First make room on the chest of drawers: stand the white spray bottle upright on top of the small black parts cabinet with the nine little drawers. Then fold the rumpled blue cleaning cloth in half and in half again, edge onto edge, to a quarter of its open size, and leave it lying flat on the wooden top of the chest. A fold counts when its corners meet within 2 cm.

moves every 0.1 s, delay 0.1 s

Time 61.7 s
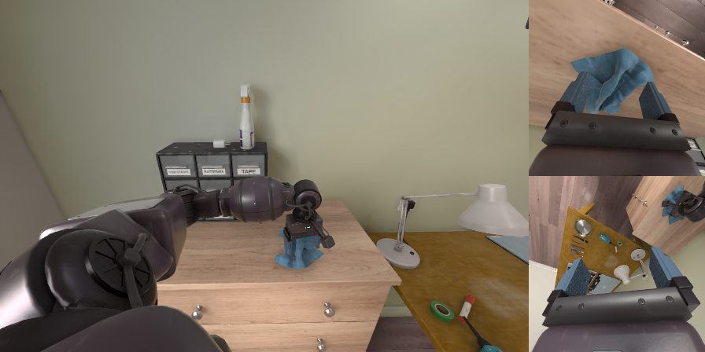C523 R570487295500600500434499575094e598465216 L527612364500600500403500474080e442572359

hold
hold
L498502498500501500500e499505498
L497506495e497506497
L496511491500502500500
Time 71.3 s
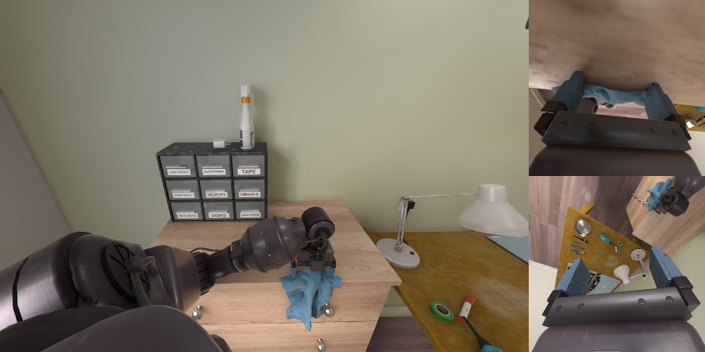C523 R570487295500600500434499575094e597465216 L532626351499600500600501502094e453609336

L500504505
L499504513
L499504523
L498504530
L498504533
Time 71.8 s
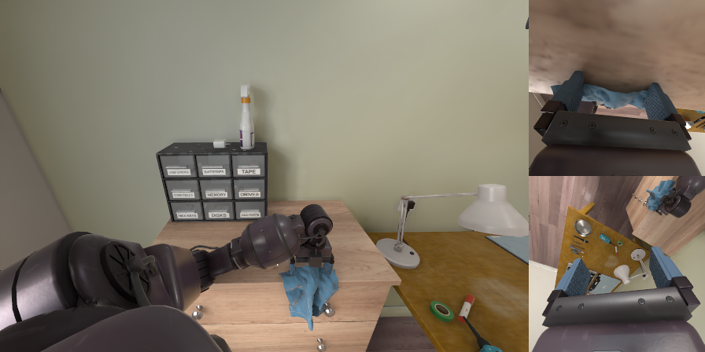C523 R570487295500600500434499575094e597465216 L532626355499600499600501503094e453608338

L498504534
L498504535
L498504535
L497504535
L497504535
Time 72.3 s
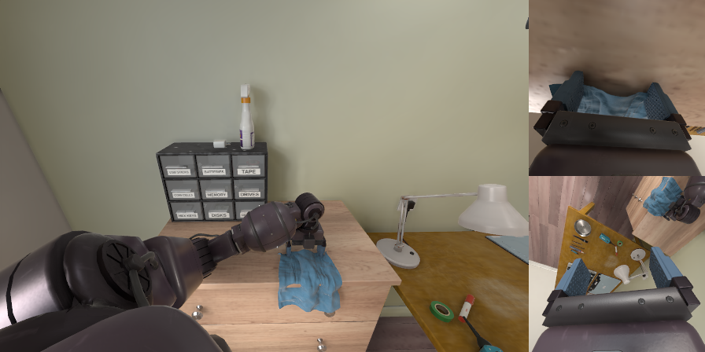C523 R570487295500600500434499575094e597465216 L530625372499600499600501503094e453602343

L498505535
L498505535
L498505535
L497505534
L498505533
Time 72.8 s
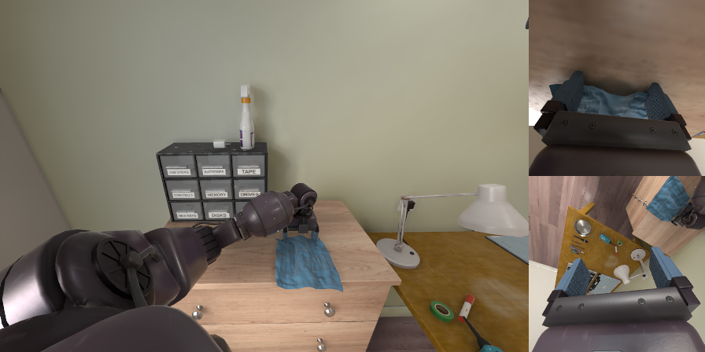C523 R570487295500600500434499575094e598465216 L529625389499600499600501503094e456596349

L498505527
L499505520
L499505511
hold
L500505502
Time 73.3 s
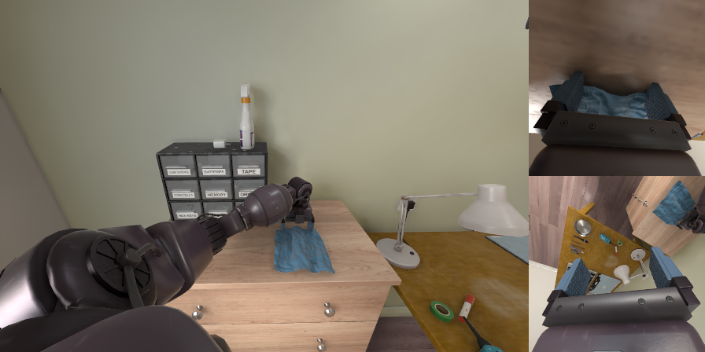C523 R570487295500600500434499575094e597465216 L528625400500600499600500503094e459591352

hold
hold
L500497501
L500492500501501499490
L499482498501501499490e492491505
L496477492501501499460e485484509
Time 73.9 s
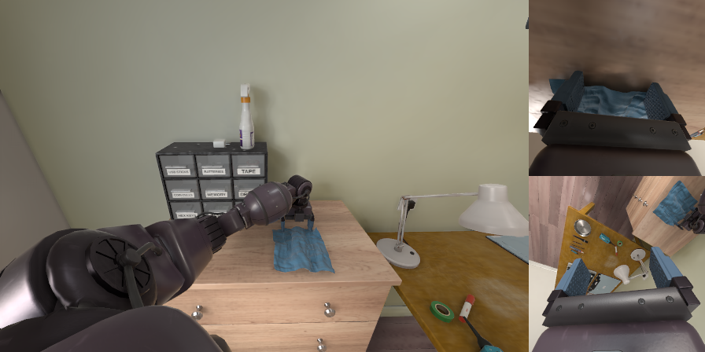C523 R570487295499600500434500575094e597465215 L528623400500600500600500502094e458591352

L489480479501500499460e471480509
L481490466500500500460e459481506
L476497456499500500460e457490499
L475498453499500500471e458491496
L475499451e460490494
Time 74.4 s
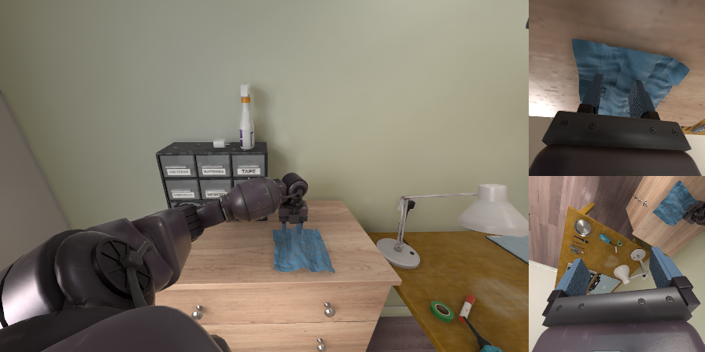C523 R570487295499600500434499575094e598465215 L521616385501600501600499502036e443583355

L475499452e463491493
L475500453e467497490
L478499457
L483499468
L489500479
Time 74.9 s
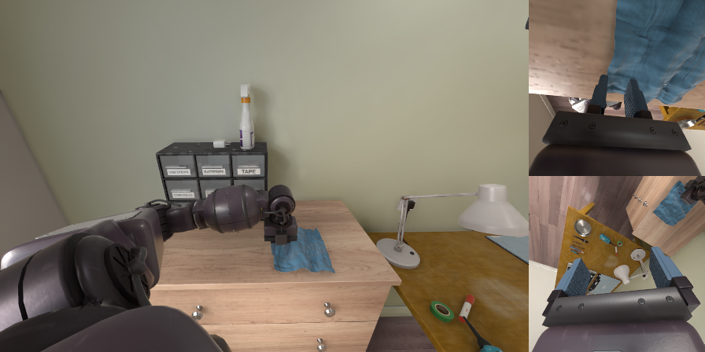C523 R570487295499600500434499575094e597465216 L509615362501600501600499502028e425580351

L495500490
hold
hold
L500500500
L500501500
L500505499499502500500
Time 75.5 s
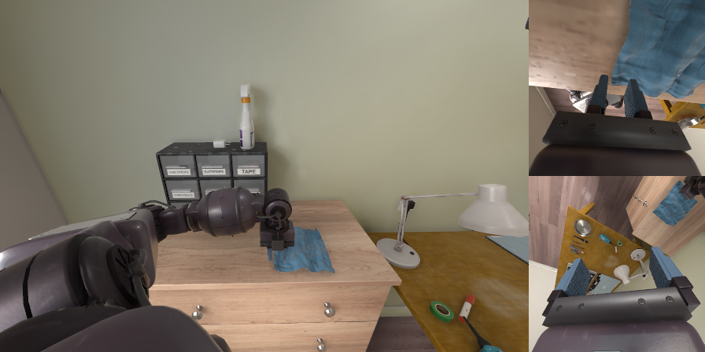C523 R570487295500600500434499575094e597465216 L507615359500600501600500502028e422580349

L500509498499504500500
L500514498499504500500
L500517498500503500500
L500516499500502500500
L500511500
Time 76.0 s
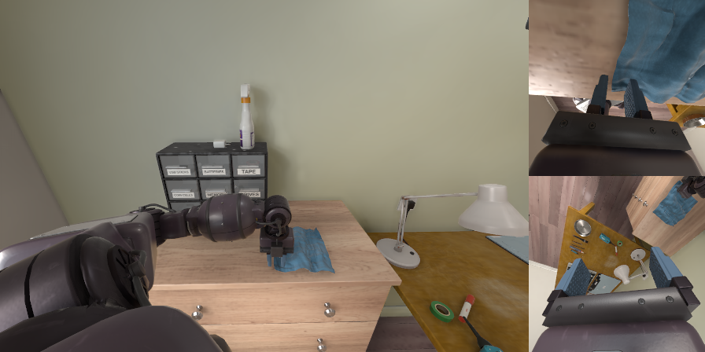C523 R570487295499600500434499575094e597465216 L507621358500600500600500497028e422581348

hold
L500502500
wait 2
L500501500
L500503500
L500505500
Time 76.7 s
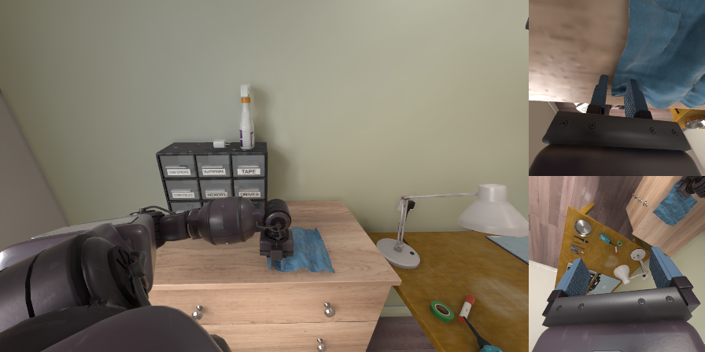C523 R570487295499600500434499575094e597465215 L507623358500600500600500496028e422583347

L500506500
L500507500
L500507499
L500500500
hold
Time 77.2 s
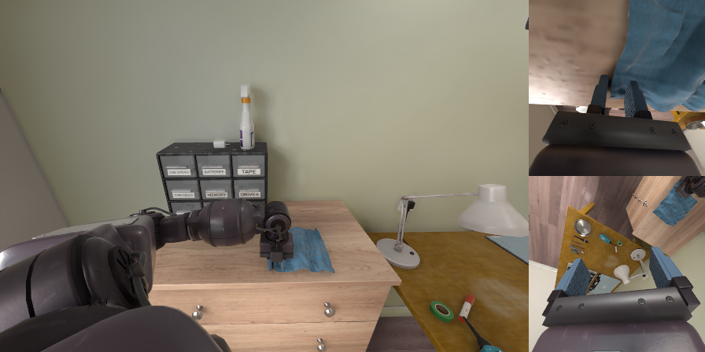C523 R570487295500600500434499575094e598465216 L507625358501600500600499496028e422583347

hold
hold
hold
hold
L500501500
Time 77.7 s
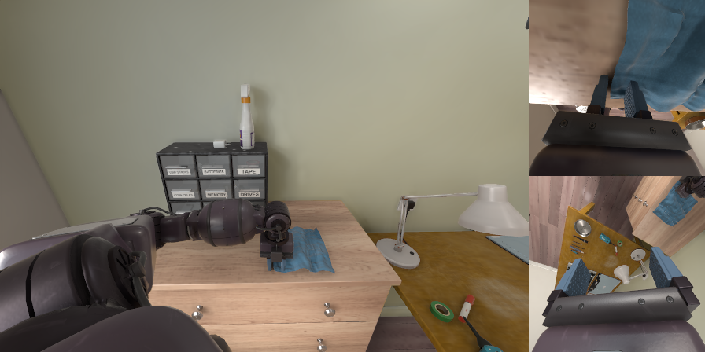C523 R570487295500600500434499575094e598465216 L507625358500600500600500496028e422583347

L500502500500500500472
hold
hold
hold
hold
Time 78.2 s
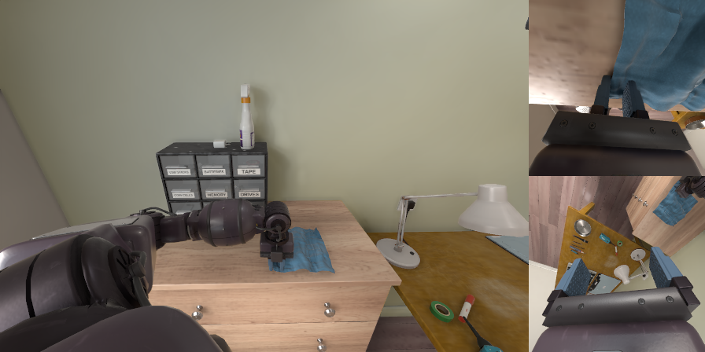C523 R570487295499600500434499575094e597465216 L507625358501600500600499496015e422583347

hold
L499502500
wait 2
L501497499
L504491499
L510480500
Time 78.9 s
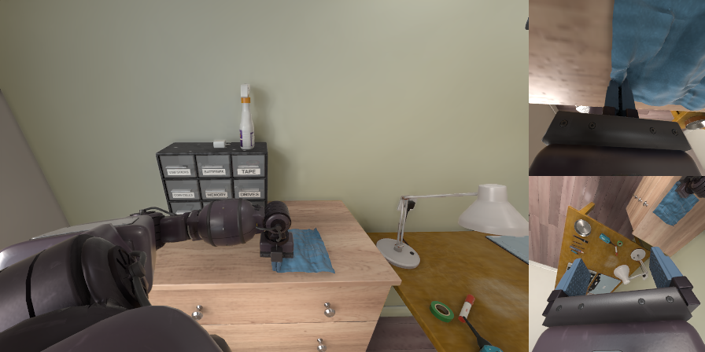C523 R570487295499600500434499575094e598465216 L507625358501600499600499496002e422583347

L516471500500500501500
L524468499500500506500
L530471498501500512500e550484524
L536477498501500516500e561482525
L539484499501500517500e566479522
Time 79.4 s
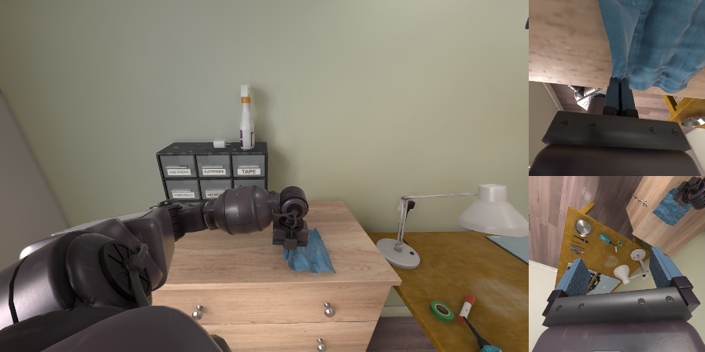C523 R570487295500600500434500575094e598465216 L517612357493600500600507496002e436579354

L540496498501500518500e567480516
L538503499501500518500e564480510
L530507499501500514500e550485504
L520506499501500509500e533489502
L509504500e516493501
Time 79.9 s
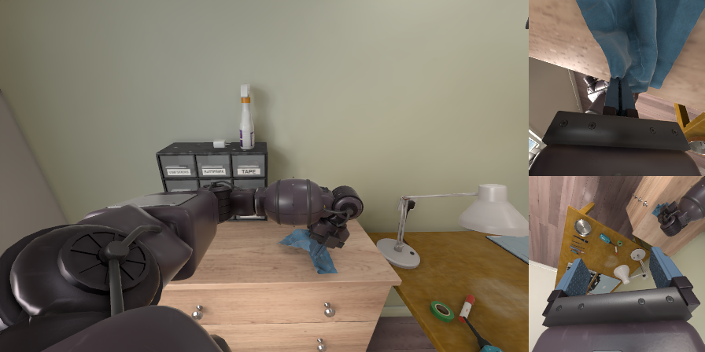C523 R570487295499600500434499575094e597465216 L535610357463593501593537497002e467570362

L502502500500500502500
L500500500
hold
hold
L497498500500501499500
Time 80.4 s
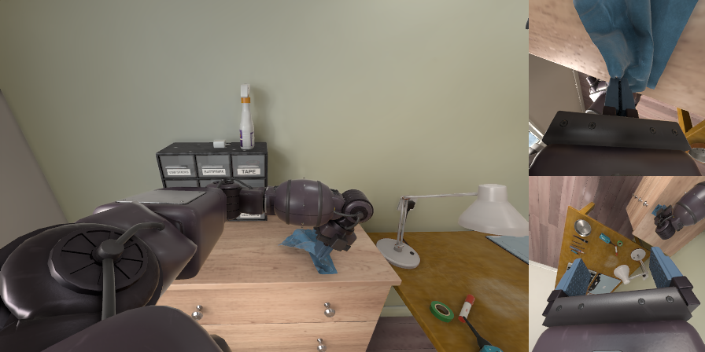C523 R570487295499600500434499575094e597465216 L538611357459591501591541497002e471568362

L493496500500501498500e490491504
L487491501500500496500e481481507
L481487501500500494500e474475508
L475487501500500492500e465469508
L472490500499500492500e461465507
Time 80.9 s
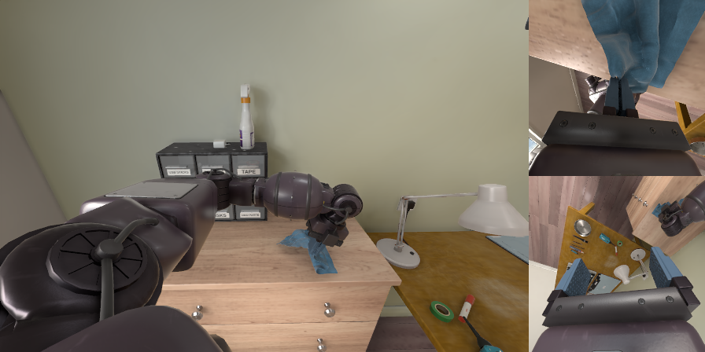C523 R570487295499600500434499575094e597465216 L532607357466594502594534496002e465562364

L471495500499500493500e461472503
L471502500499500494500
L473507501499500495500
L476509501499500495500
L483507501
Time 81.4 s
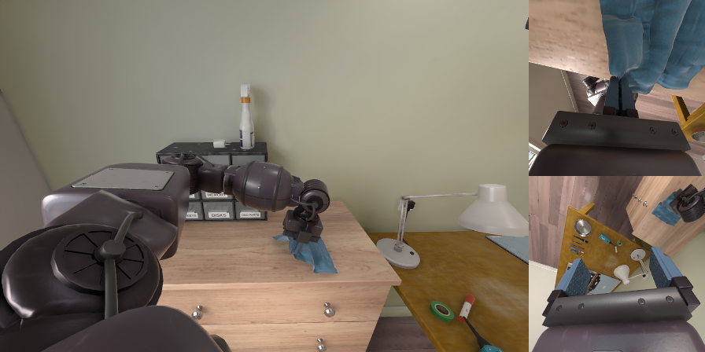C523 R570487295499600500434499575094e598465216 L517607357478597501597522496002e443550365

L489505500500500498500
L498500500500500500500
L504496500500500501500
L512491500500500504500
L517488500501500505500
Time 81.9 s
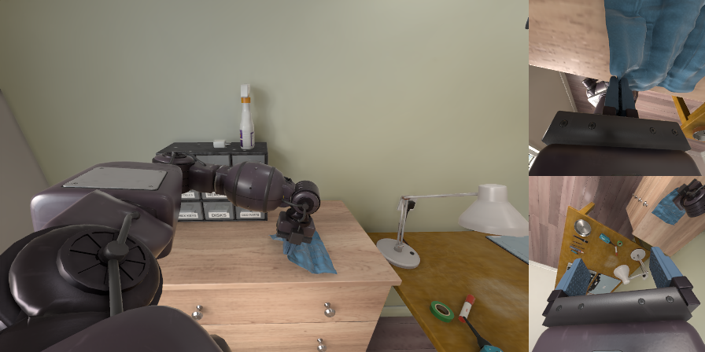C523 R570487295500600500434499575094e598465216 L515607357478598501598522496002e440549364

L524487500501500507500
L528489499501500508500e540499505
L531494498500500509500e545491505
L532499499501500508500e547486503
L530505499501500507500e544489500
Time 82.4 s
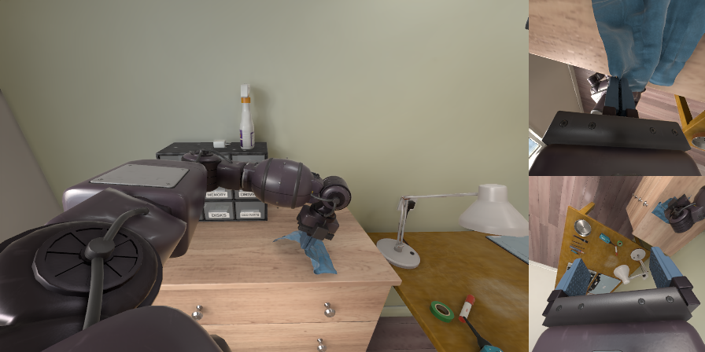C523 R570487295500600500434500575094e597465215 L528602356465594501594535496002e458549367

L527508500501500506500e539492498
L520509500500500504500e528494498
L513507500500500502500e519496498
L506503500
L502500500
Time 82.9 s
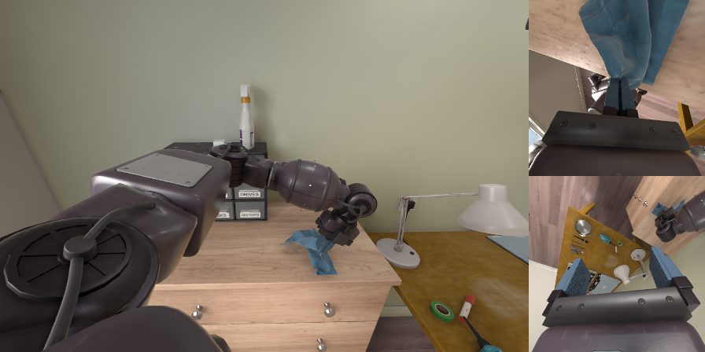C523 R570487295499600500434499575094e597465215 L539606356458591501591542497002e475545366

hold
hold
hold
hold
hold
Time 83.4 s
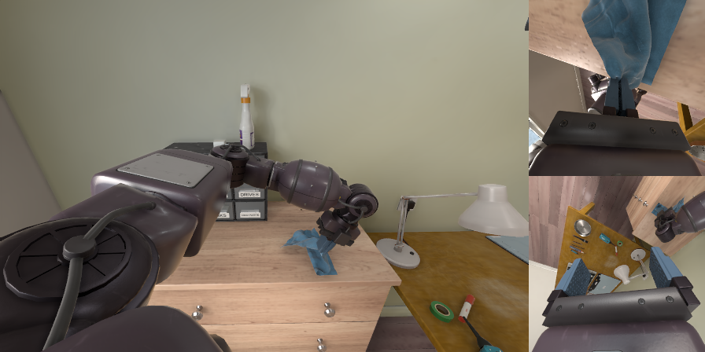C523 R570487295499600500434499575094e598465216 L540606357458591502591542497002e476545366

hold
L496498500500500499500
L490495500500500497500
L480490500500500494500
L472487500499500492500
L467487501499500490500
